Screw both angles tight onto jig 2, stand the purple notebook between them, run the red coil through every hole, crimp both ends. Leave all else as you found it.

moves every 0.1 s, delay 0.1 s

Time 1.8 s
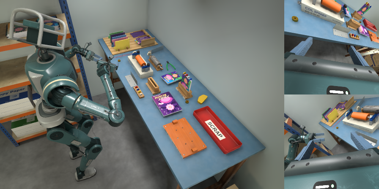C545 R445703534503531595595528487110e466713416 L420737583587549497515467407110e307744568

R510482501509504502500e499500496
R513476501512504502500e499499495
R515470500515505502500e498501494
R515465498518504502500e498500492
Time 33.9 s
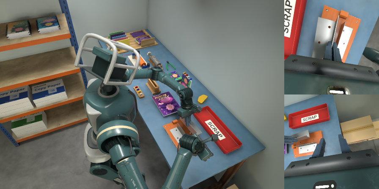C545 R581714367559576527541501409040e510700294 L572749423515593467410499457003e525710504

L497516498
hold
L500500501500501500500
L500500501
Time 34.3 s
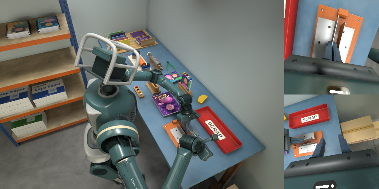C545 R581714367559576527541501409040e510700294 L572754421516593466409500458003e524712504

hold
hold
hold
L499500499
L498501499
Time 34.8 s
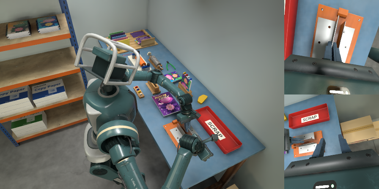C545 R581714367559576527541501409040e510700294 L571754421515593466409500459003e524712504

L496502498
L496503498500500499500
L496503498
L497503499
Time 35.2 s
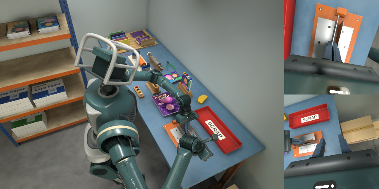C545 R581714367559576527541501409040e510700294 L570755421516593466409501459003e524713504

L498504499
L499505499
L499505500
L499505500
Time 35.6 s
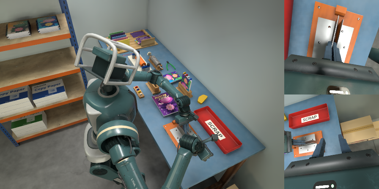C545 R581714367559576527541501409040e510700294 L569757420516593466409501459003e523714504

L500505500
L500506500
L500506500
L500506500500500500500
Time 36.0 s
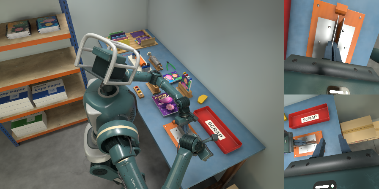C545 R581714367559576527541501409040e510700294 L569760420516593466409501459003e523715504

L500505500
L500500500
hold
hold
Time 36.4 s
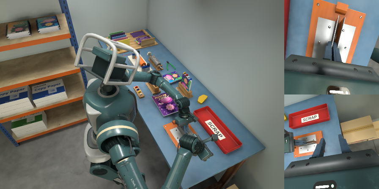C545 R581714367559576527541501409040e510700294 L569760420516593466409501459003e523715504

hold
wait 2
L501500500500500500510
L501500500500500500506
hold
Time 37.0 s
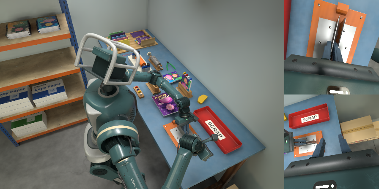C545 R581714367559576527541501409040e510700294 L570760421516593466409501459008e523715504

L499499499
L500491500
L500480500
L500470500
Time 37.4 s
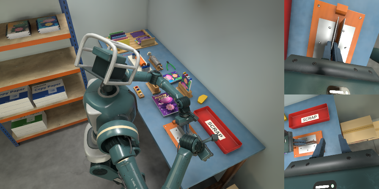C545 R581714367559576527541501409040e510700294 L570756420516593466409501459007e524713504

L497467503500497501540
L488473516500483507540
L479483530499467513540
L476492542498456517540
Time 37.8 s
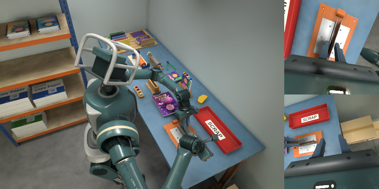C545 R581714367559576527541501409040e510700294 L565745427515594470421493439027e523709509

L480497549498450518535
L491499553499447518500
L501501555499446517500
L509503556500445516500
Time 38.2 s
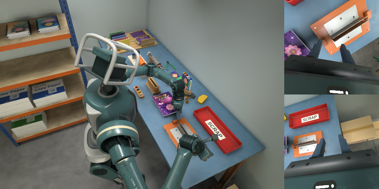C545 R581714367559576527541501409040e510700294 L561744448511597477487479403063e514709522

L514505557501445515500
L518507554501445513500
L522511551502445512500
L525515548503445510500
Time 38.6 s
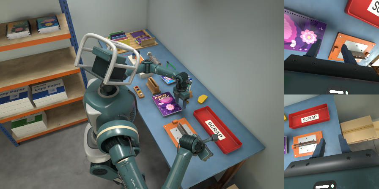C545 R581714367559576527541501409040e510700294 L568747471506599486564485425062e509709527

L528517546504445509500
L529518544504444507500
L528518541504446506500
L522520532504456504500
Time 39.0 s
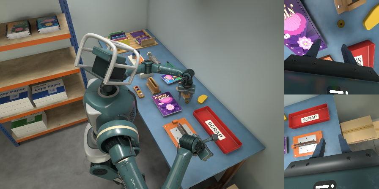C545 R581714367559576527541501409040e510700294 L580755490502600495600498494062e511709525

L515522521504468503500
L508524510503478501500
L504523504502485500500
L501515501501492500500
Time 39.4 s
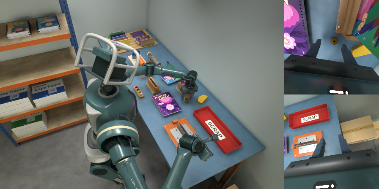C545 R581714367559576527541501409040e510700294 L584764496500600499595500531062e513712522

L500506500
hold
L500500500
hold
L500502500
L500504500
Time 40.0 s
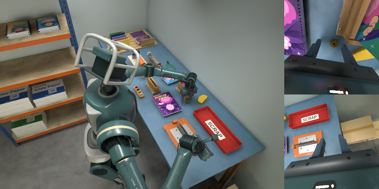C545 R581714367559576527541501409040e510700294 L584766496500600500594500533062e513713521

L499506499
L499506499
L500506499
L500506499501500500500
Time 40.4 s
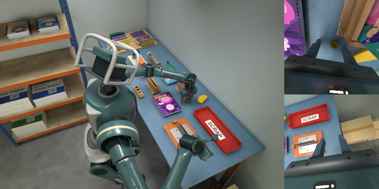C545 R581714367559576527541501409040e510700294 L584768496500600500594500533062e513714521

L499506499
L499506500
L500505500
L500505500
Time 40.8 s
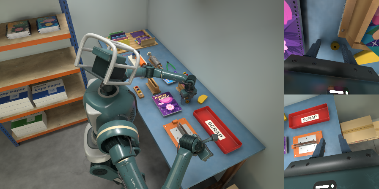C545 R581714367559576527541501409040e510700294 L584771495500600500594500533062e513715521

L500506500
L500500500
hold
hold
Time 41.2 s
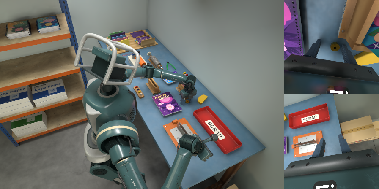C545 R581714367559576527541501409040e510700294 L584771495500600500594500533062e513714520

hold
hold
hold
L501498500
L501496500500500500460
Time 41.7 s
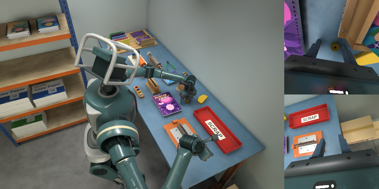C545 R581714367559576527541501409040e510700294 L584771495500600500594500533062e513714521

L500497500500500500460
L500499500500500500460
L500500500500500500460
L500500500500500500460
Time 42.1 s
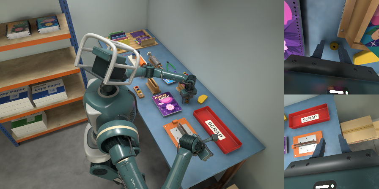C545 R581714367559576527541501409040e510700294 L584770495500600500594500533032e513714521

hold
hold
hold
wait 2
L500488499
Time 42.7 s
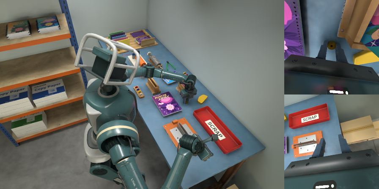C545 R581714367559576527541501409040e510700294 L584770495500600500594500533025e513714521

L501476496
L505468485500502499500
L510468472500503500500
L515472459500505500500
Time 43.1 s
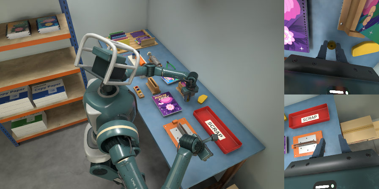C545 R581714367559576527541501409040e510700294 L586758490500600500595499531025e516710519

L517477450500505500500
L514481444500505500500
L509484442500505500500
L500489441500506500500
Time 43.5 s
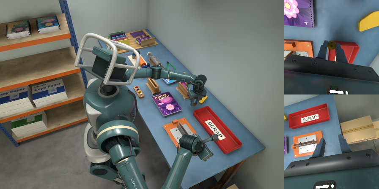C545 R581714367559576527541501409040e510700294 L591750467500600501597500524025e526705504

L492494441499506500500
L485497442499506500500
L481501443500506500500
L479503444500506500500
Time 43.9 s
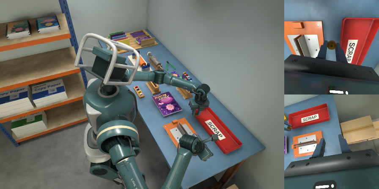C545 R581714367559576527541501409040e510700294 L586748443500600500599500515025e530706492

L479505447500506500500
L483513458499505500500
L488522471499504500500
L494527485
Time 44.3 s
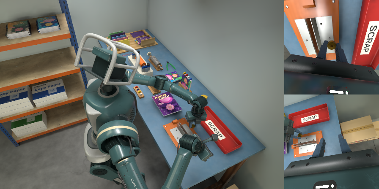C545 R581714367559576527541501409040e510700294 L579754425500600500600500508025e531709482

L498525494500501500500
L500516499
hold
hold
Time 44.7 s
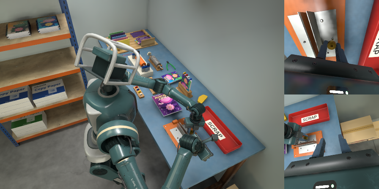C545 R581714367559576527541501409040e510700294 L578760423500600500600500507025e530712481

hold
L500502503500492500500
L500504505500485500500
L500504505500483500500
L500503504500486500500
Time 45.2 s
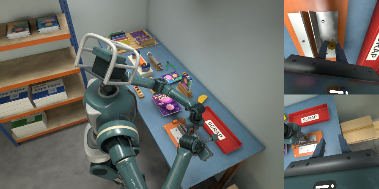C545 R581714367559576527541501409040e510700294 L578762424501600500598500520025e529713482

L500504502501492500500
L500505501
L500505500
L500504500
